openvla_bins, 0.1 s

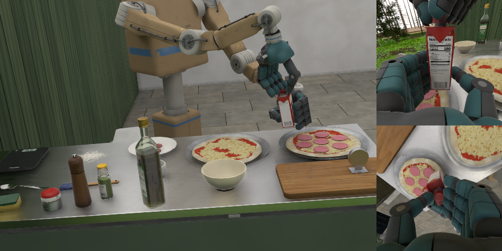R 354 -145 1779, 24 90 36, -71 -9 70, 22, tips 0 -27 180, 43 21 184, 14 21 184, -14 21 184, -43 21 184. L 391 -35 1832, -26 41 -87, -93 12 34, 41, tips 0 38 180, 43 -29 183, 14 -29 183, -14 -29 183, -43 -29 183. Camera 741, -10 -94 -34

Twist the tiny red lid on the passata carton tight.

128 128 128 128 128 128 35 128 128 128 128 128 128 128 128 128 128 128 128 128 128 128 128 128 128 128 128 128 43 128 128 128 128 128 128 128 128 128 128 128 128 128 128 128
